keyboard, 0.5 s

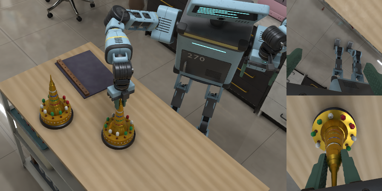R -3 1127 1012, 0 100 0, 83 0 55, 24. L 560 928 1033, 0 100 0, -94 0 34, 110. Base. Camera 1356, 6 72 69, 100 -9 0

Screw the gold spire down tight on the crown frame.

R> z14
